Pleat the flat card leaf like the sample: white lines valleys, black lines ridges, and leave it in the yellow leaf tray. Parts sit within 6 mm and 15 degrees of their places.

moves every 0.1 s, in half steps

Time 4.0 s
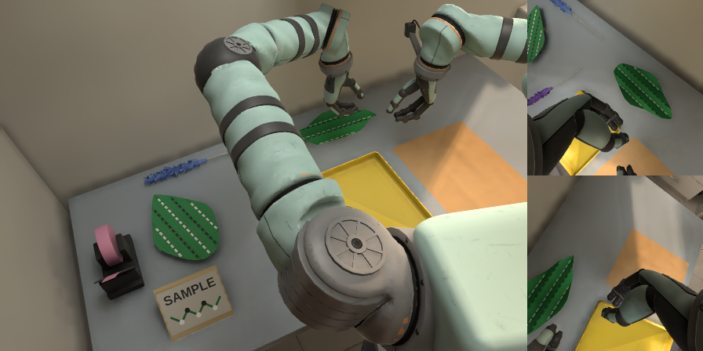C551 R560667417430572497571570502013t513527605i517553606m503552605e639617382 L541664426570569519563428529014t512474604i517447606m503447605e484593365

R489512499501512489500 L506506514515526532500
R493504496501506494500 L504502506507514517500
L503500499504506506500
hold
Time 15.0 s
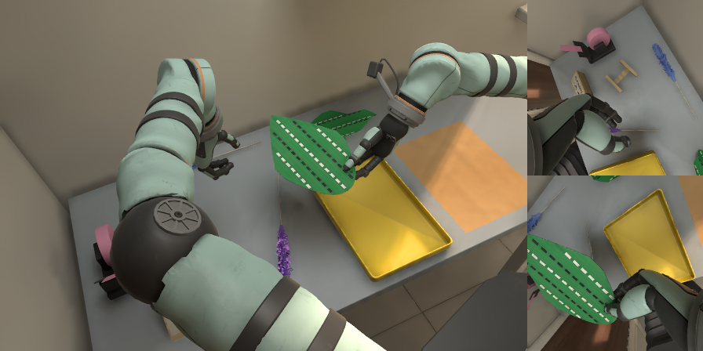C551 R533647367418515444513599508000t513534604i518542605m503544605e636636392 L481645378552571548553429548024t512479604i518443606m504442605e478584294

R493498496500500500500 B469480447
L491500496 B477485460
B487492477
R491500500
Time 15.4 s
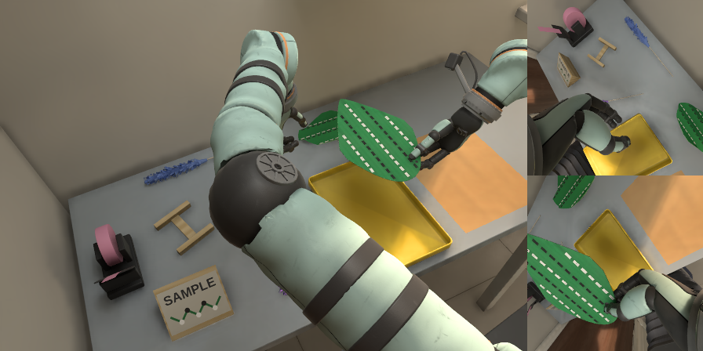C551 R557647369412515455513599507000t513534604i518542605m503544605e661636382 L507645386558571541558429541024t512479604i518443606m504442605e494585305

hold
hold
hold
hold
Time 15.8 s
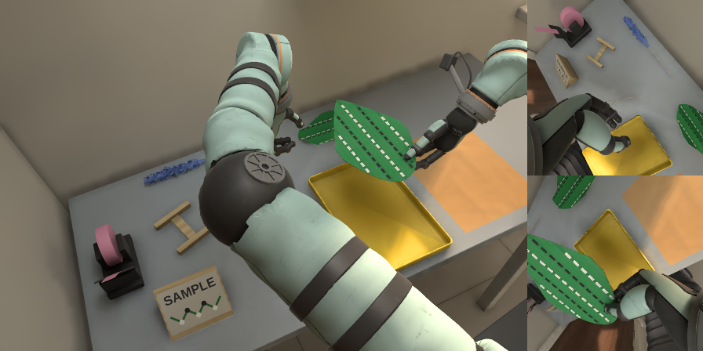C551 R555648370412516455514599506000t513534604i518542605m503544605e662636382 L505647387558570541557429541024t512479604i518443606m504442605e494585305

hold
hold
hold
hold
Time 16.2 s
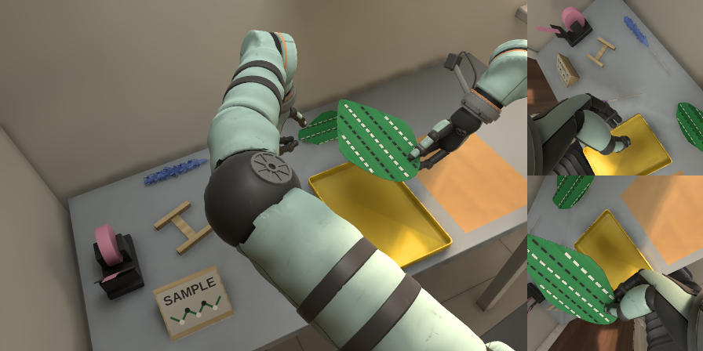C551 R556647369412515455514599507000t513534604i518542605m503544605e662636382 L506646387558571541558429541024t512479604i518443606m504442605e494585304

hold
L506496487504502497500
L511498477506504492500
L517500461512508486500
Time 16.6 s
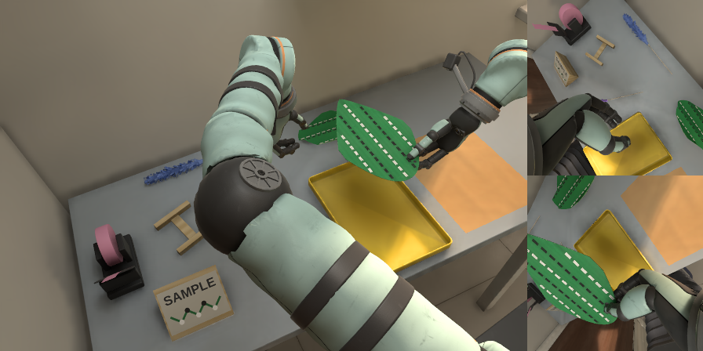C551 R556647369412515455514599507000t513534604i518542605m503544605e662636382 L507646385561568541556427538024t512479604i518443606m504442605e491585302

L523500449517510479500
L526502442519512476500
L528504438520514474500
L533502438520514472500
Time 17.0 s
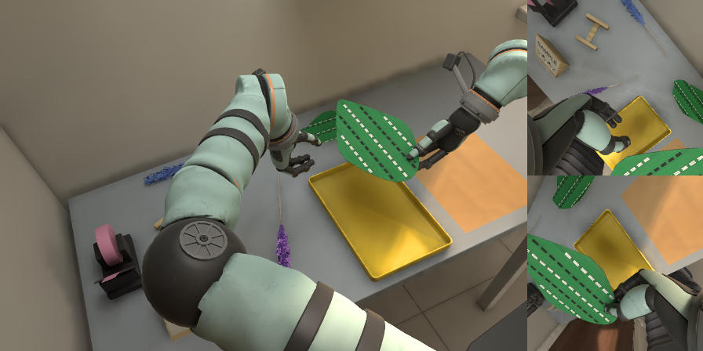C551 R555647369412515455514599507000t513534604i518542605m503544605e662636382 L513647373574551544545414523024t512479604i518443606m504442605e480588287

L536502440520512474500
L541502449519510476500
L548504457516508477500
L553504466511504477500
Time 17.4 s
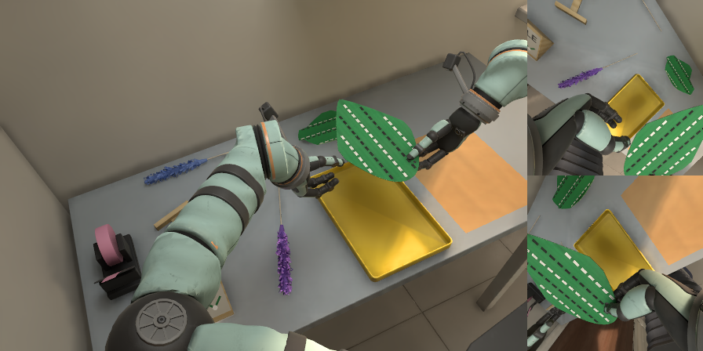C551 R555647369412515455514599507000t513534604i518542605m503544605e662636382 L523647362585530544530405507024t512479604i518443606m504442605e474594274

L551504474510502480500
L540504482507502486500
L526500488504502488500
L514498494
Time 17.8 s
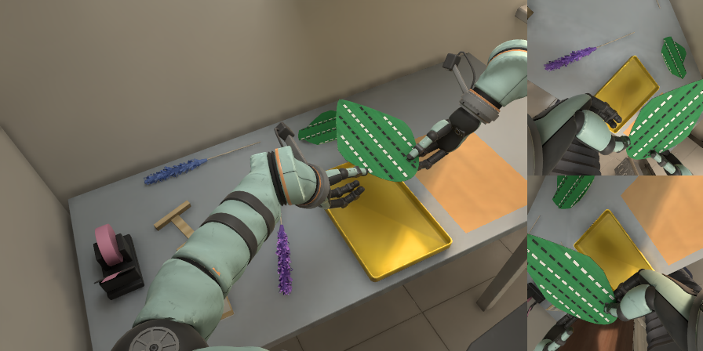C551 R555647369412515455514599507000t513534604i518542605m503544605e662636382 L531648358588517544518402502024t512479604i518443606m504442605e473599271

hold
hold
hold
L512498504502500501500t501496500i500506500m500505500
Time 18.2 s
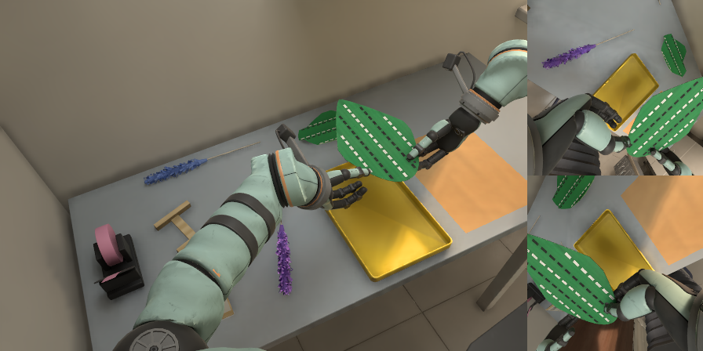C551 R555647369412515455514599507000t513534604i518542605m503544605e662636382 L532648358588516544518402501024t512479604i518443606m504442605e473599271

L522498509
L530498512499500502500t500496500i500506500m500505500
L531498513499500502500t500496500i500506500m500505500e509492531
L527498509499500502500i500506500m500505500
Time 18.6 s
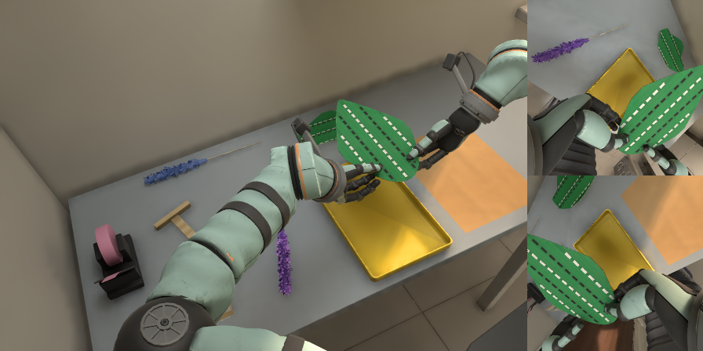C551 R555648369412515455514599507000t513534604i518542605m503544605e662636382 L538648361588517544519402501013t513474604i518450606m504449605e474598276

L520496505499500502500t500496500i500507500m500505500
L512496504t500496500i500507499m500505500
Lt500496500m500505500
Lt500496500m500505500
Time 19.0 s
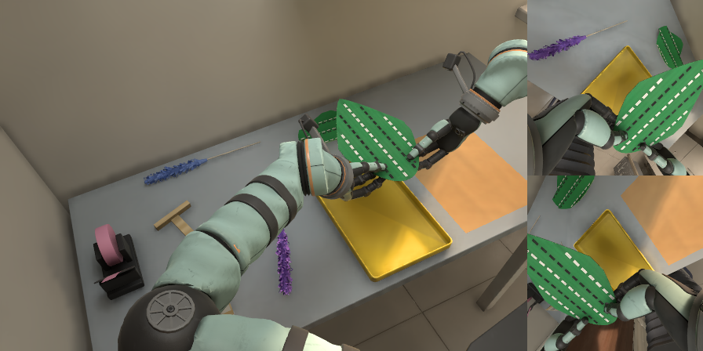C551 R556647369412515455514599507000t513534604i518542605m503544605e662636382 L540648362588518544519402502003t513471604i518457605m504454605e475597278

Lt500496500m500504500
Lt500495500i500501500
Lt500498499m500501499
Lt500495498i500505498m500502498
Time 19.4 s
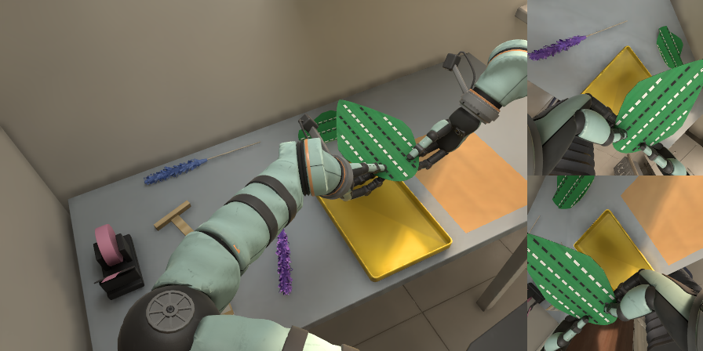C551 R556647369412515455514599507000t513534604i518542605m503544605e662636382 L540648362588518544519402502000t513468605i518457606m504457606e475597278

Lt501492497i499507497m500503498
hold
Lt501491497m500503499
Rt502514495i499491497m501496498 L502498496499500502500t501488496i500507497m500504498
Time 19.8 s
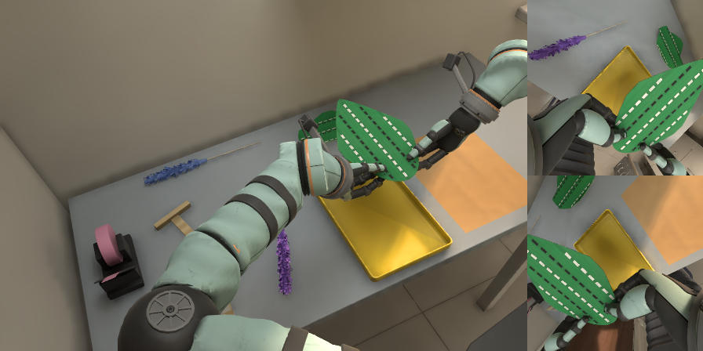C551 R555647369412515455514599507000t513534604i518542605m503544605e662636382 L540648362588518544519402502000t513468604i517458605m503458605e475597278

R501496498504500493500t503523489i498485493m501492496 L502496496496500507500t502479491i499514494m501507497
R499494497507500486500t505531483i497479489m501490494 L504494497492498512500t504471484i498519489m501510494
R500494496511500478500 L504492497488498519500i497520489
R498492495515500474500 L504492497484498523500m500511494
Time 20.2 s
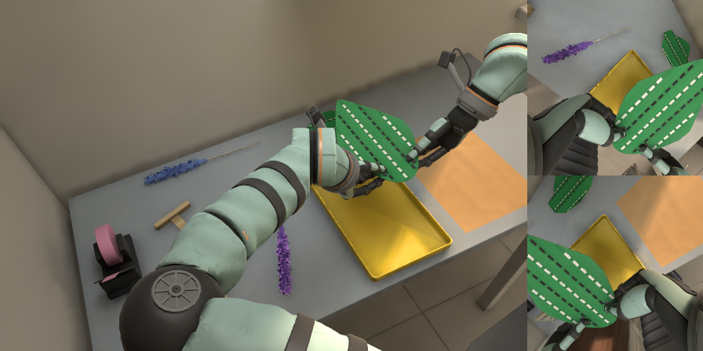C551 R555647369415529456526596513000t513535604i518542605m505544604e658631384 L540648361585531543530405509000t513466604i518459605m504458605e477593280

R496490496517500470500m499490495 L505492498480496526500
R496492496517498470500 L505492498481496529500i497520489
R496492496515498469500 L505490498481498529500
R495492493514500471500m503489494 L507492499483498525500
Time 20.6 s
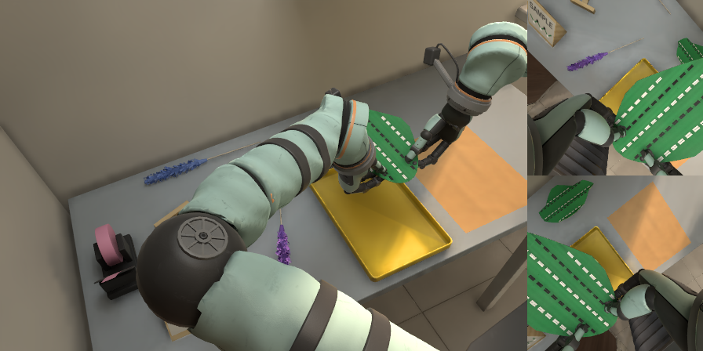C551 R555647369423550460544587523000t512535604i518542605m501543604e649619388 L540647361577551540546414521000t513465603i518458605m505458605e482583287

R491494491512500479500 L511494501487498518500
R489496490507500490500 L513496502494498508500
R489498490497500505500 L513496504503500495500
R490500493491500518500 L513500504509500482500
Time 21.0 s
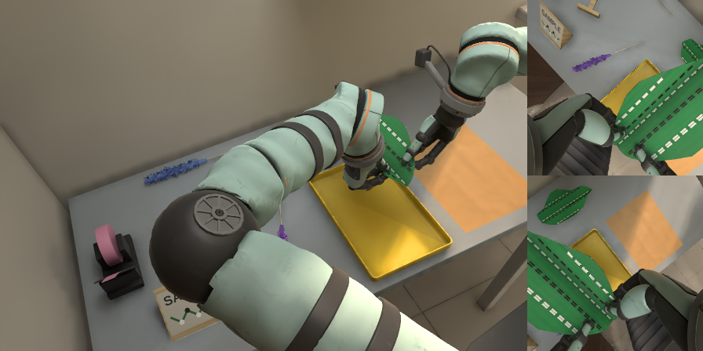C551 R553647367426555462549583525000t512535604i518542605m502543604e644614388 L542647362574555538549417525000t513465603i518458605m506457605e485581291

R492502494487498527500 L512502504513500473500
R493502492483498530500 L508502502517500470500
R495502493482500531500 L506504501517500470500
R496502496485500531500 L504504500515500469500
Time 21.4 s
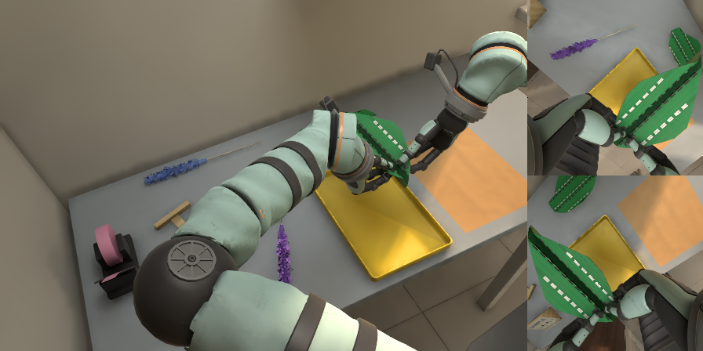C551 R551647366416533456529594515000t513535604i518542605m502543604e651626386 L544648363584533543530406515000t513466603i518459605m505458605e479590286

R497502496487500527500 L504502500513500473500
R499502497489500522500 L504500500512500479500
L503500499508500488500
R500498496498500504500 L503498499
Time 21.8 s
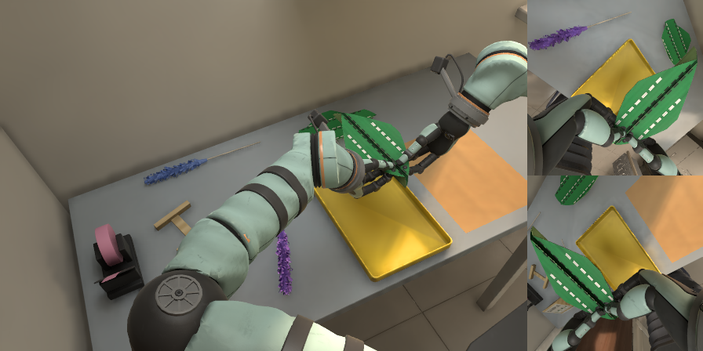C551 R551647366413520455517598509000t513535604i518542605m502543604e656633384 L544648363587519545517402509000t513466604i518459605m505458605e476597282

Rt504531482i498479488
hold
R501498498
hold
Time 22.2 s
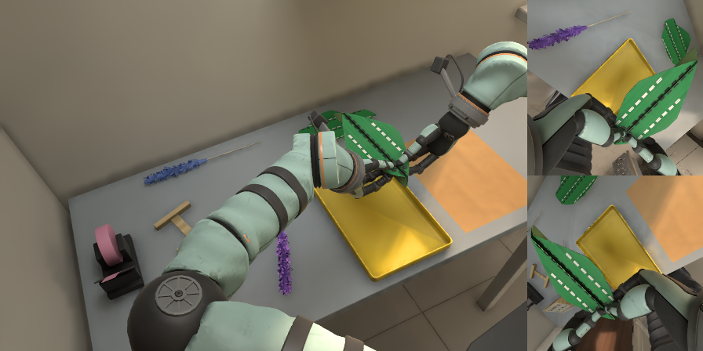C551 R551647366413519455517598509000t512535604i517542605m502543604e656634383 L544648363587519545517402508000t513466604i518459605m505458605e476598282

Lt505473485i497521488
hold
R504498500501500498500 L497496496499500502500
R508496502502500496500 L494496495498500504500
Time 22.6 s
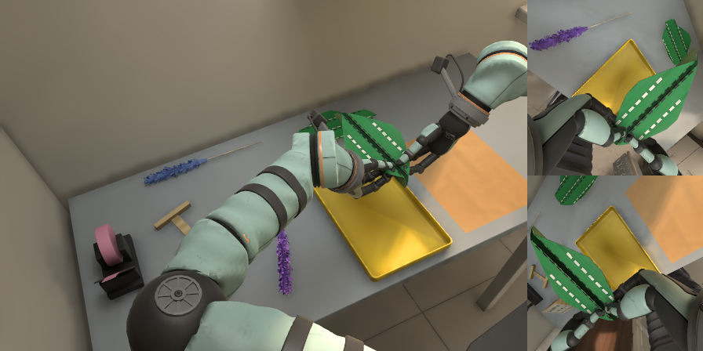C551 R551647367413520455518598509000t512535604i517542605m502543604e656633384 L543648363587520545518402509000t514466604i518459605m505458605e476597281

R511496501502500496500 L492496494498498504500
R513496502503500495500 L491496491497498505500
R512496504 L493496492497500505500
R508498502502500496500 L494498495
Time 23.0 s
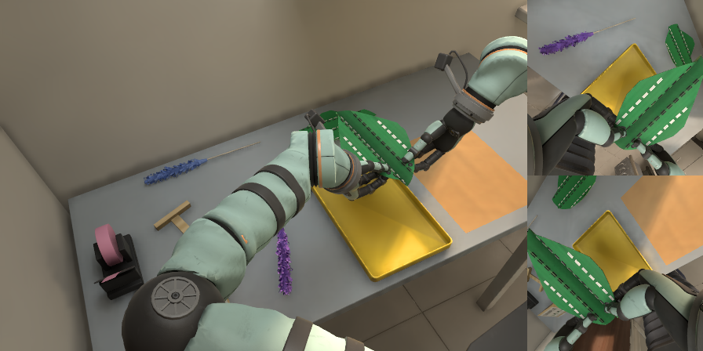C551 R553647368414523455521597511000t512535604i517542605m502543604e657631384 L541648362586524545521403511000t514466604i518459605m505458605e476596280

R504498500
hold
L501496498
hold
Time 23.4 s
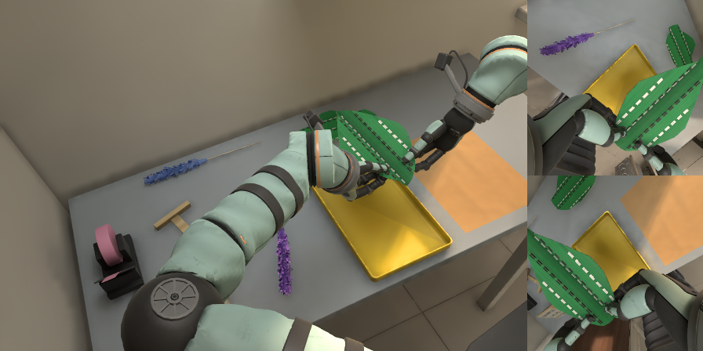C551 R553647368414524455522597511000t512535604i517542605m502543604e657631384 L541648361586524545521403511000t514466604i518459605m505458605e476596280

Rt503528485i499481491m502491495 Lt503479490i498516492m499509495
Rt502524488i499485493m502493496 L499496497t501492498i499506498m499503499
Rt502520491i499487495m502494497 L497496496t500501500i500499500m500499500
Rt501518492i499488495m503495497 Lt500501500i500499500
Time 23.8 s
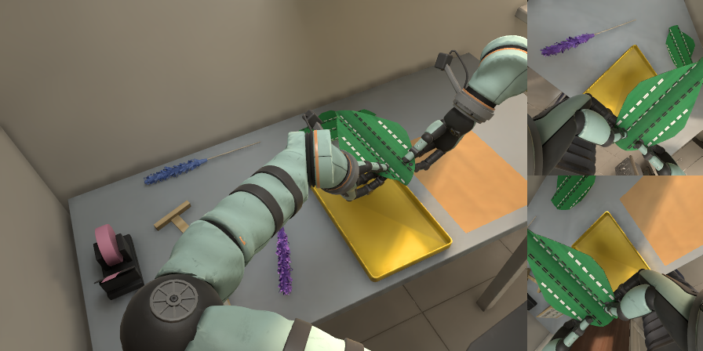C551 R553647368414524455522597511000t512535604i519542606m503543604e657631384 L541647361586524545521403511000t513469604i518458605m506457605e476596280

Rt501516493i499489495m502496498 L499496497t500501499i501496500m500498499
Rt500514494i498490496m501497498 L495496502t500501499i500496500m500497500
Rt501513495i499491497m500497499 L490496506t500504499i500490500m501493500
R503498499 L483494512t500506500i501486500m499492500
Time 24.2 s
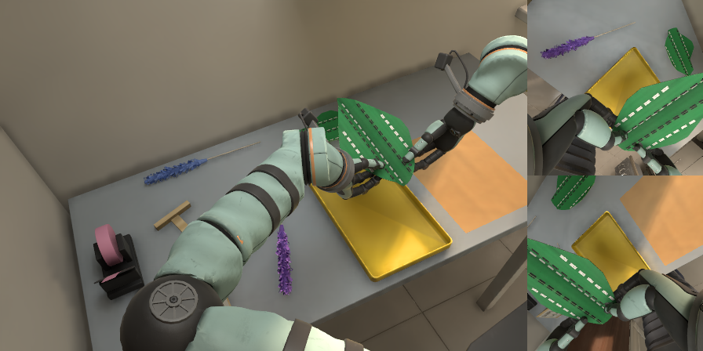C551 R553647368414524455522597511000t512534604i518541605m504545605e657631384 L539647362586524545521403511005t513471604i518455606m506453605e476596280

Rt501512495m500496498e497508496 L475494519500502500500t500505501i500487500
Ri499494498 L471494523t500501501i500495500
Rt501512496i500495498 L468492524m498498501
L470492525503502499500m499499500
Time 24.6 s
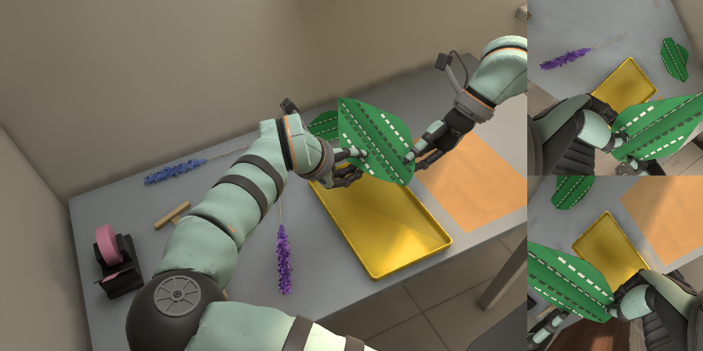C551 R554647368414524455522597511000t511533604i517541605m504545605e657632384 L532646368587524544521403511015t513474605i518447606m504448605e476597281

L473494523
L480494514
Rt502512495 L488494507
L496496503
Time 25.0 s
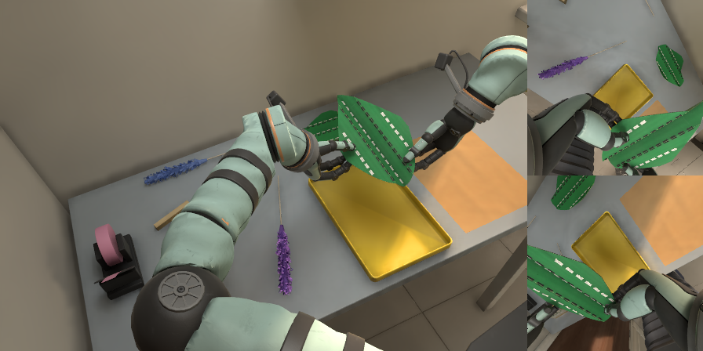C551 R554647368414524455522597511000t511533605i518541605m504545605e657632384 L528646371587523543521403510014t513474605i518447606m504447605e477598283

hold
hold
L496504498512502493500t500497500i500504500m500502500
L492510498528502485500t500495500i500506500m500504500
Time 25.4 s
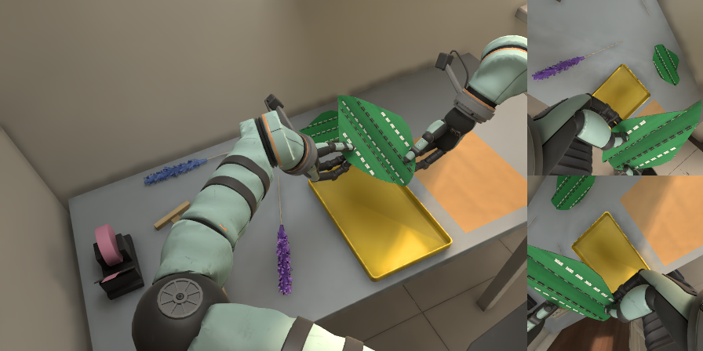C551 R554647368414524455522597511000t512533604i518540605m504544605e657632384 L527646372588517544517402503012t513473605i518449606m504448605e476600282

L494508499533502483500i500506500m500504500e487548471
L497504496530502484500t499495500i500507500m500505500
R501496498t503513496i499496499 L499500497518500491500t499495500i500506499m500505500
L501496498506500496500t500495500i500505499m500505500
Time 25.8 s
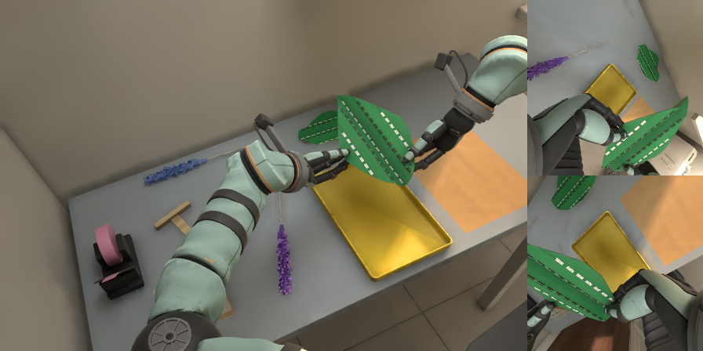C551 R553647368414524455522597511000t512533604i518541605m504545605e657632384 L526647372589501545508401485000t512467605i518456606m504454605e474608276

Lt500495500m500505500
Lt500497499i500503499m499500500
Lt501493497i499506498m500500499
L501498498t501490495i499509496m500501498
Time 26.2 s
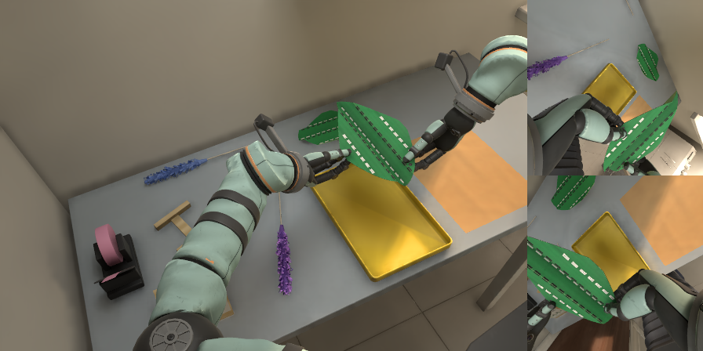C551 R553647368414524455522597511000t512534604i517543606m504545605e657632384 L526647372590500544508401485000t513466605i518456606m503455605e474609276

Lt501490496i499508497
Li499509497m500502499
Lt501490497i499508497
Rt501506498i500497499m500498499
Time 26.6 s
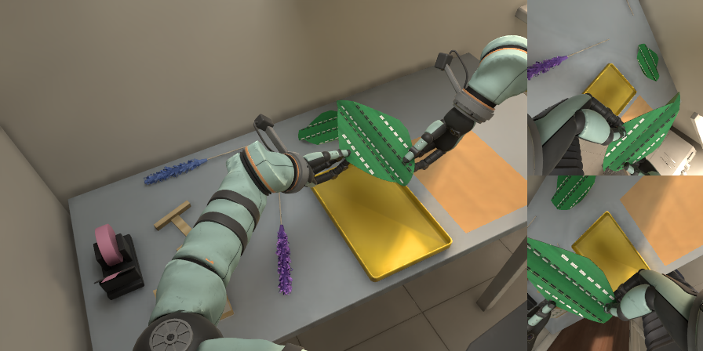C551 R553647368414524455522597511000t512534604i517543606m504545605e657632384 L526647371590500544507401485000t513466604i518457606m503455604e474609276

R504496500t500499500i500499500m500499500
R506496501i500501500m500501500
Rt500498500i500502500m500502500
R504496502t500499500i500504501m500503500
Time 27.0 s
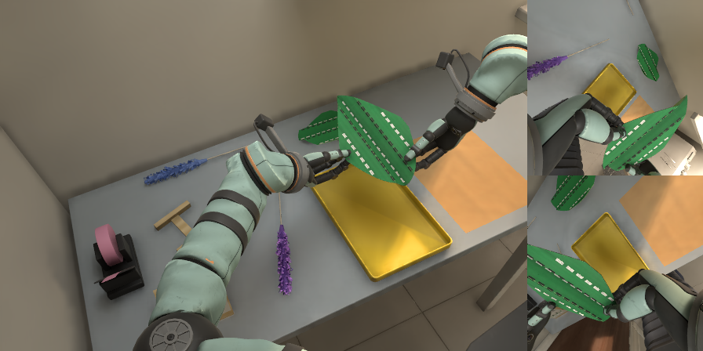C551 R554647368414524455522597511001t512531605i517542605m504547605e658632384 L526647371590500544508401485000t512466605i518457606m503455605e474609276

R503494508502500501500t500498500i500508502m500503500
R501492516505502503500t501494499i500512500m500506500
R501492525507502504500t501495500i500513501m500504500
R501490534507502504500i500508500
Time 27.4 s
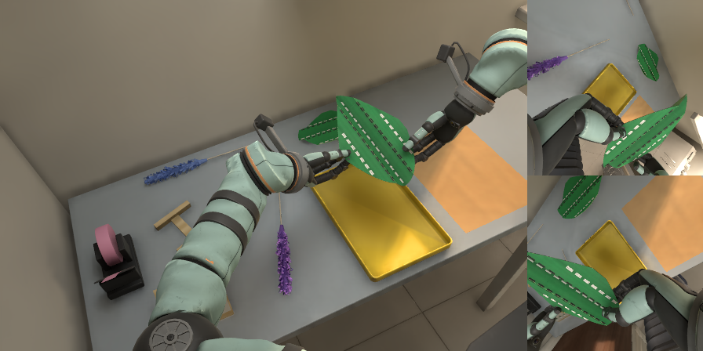C551 R554646373413524457520597515013t513527604i517554607m504552605e658631384 L526647371590500544508401485000t512466605i518457606m503455605e474609276

R501488538510502503500i500501499
R500488540510502503500
R500488536509502504500
R501490530507502504500
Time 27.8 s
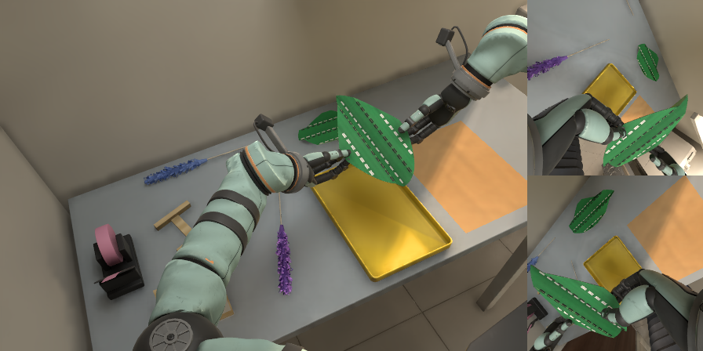C551 R554644382412525460518596521014t513526605i517552605m504552605e659628385 L526647372590500544508401485000t512466605i518457606m503455605e474609276

R501492521505502503500
R502494510504500502500
hold
hold
hold
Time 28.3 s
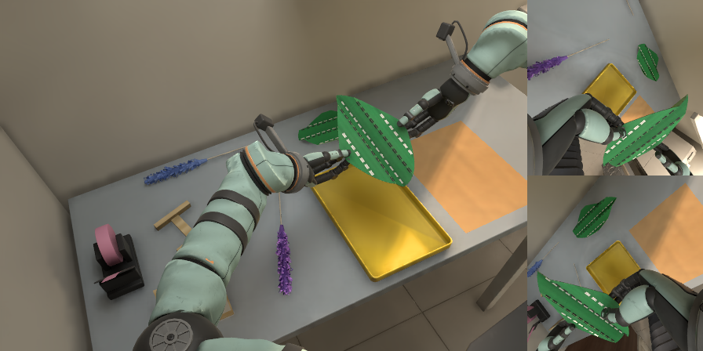C551 R554643384412525460517596523014t513526605i517552605m504552605e659627385 L526647371590500544508401485000t512466605i518457605m503455605e474609276

R504504506505496513500t500506500i500494500m500495500
R506510514510490525500
R506506510509492522500t500506500i500494500m500495500
R504500502506496514500t500506500i500494500m500494500
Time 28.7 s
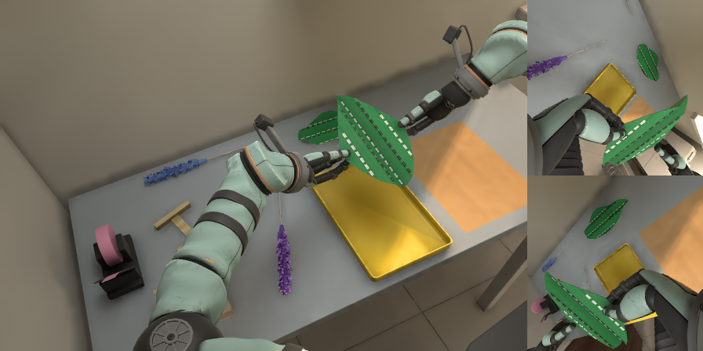C551 R555645386411515457502596529003t513532605i517547606m504547606e663632383 L526647372590500544508401485000t512466605i518457605m503455605e474609276

Rt500506500i500495500m500494500
R501498498501498503500t500502499i500497499m500499499
Rt500506497i500495497m500498498
Rt501511496i500493497m500497498
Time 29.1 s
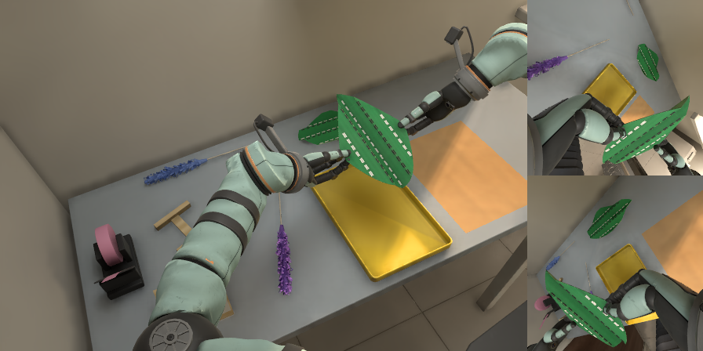C551 R555645386411514456500596530000t513533605i517542605m504544605e664633382 L526647371590500544508401485000t512466605i518457605m503454605e474609276

Rt501512496i500495498
hold
R501496498t502515494i499495497m500497498 Lt503487495i499509496m500504498
R500490496494500504500t503525488i499488494m500493496 L502488496500500496500t504478489i498515493m500508496
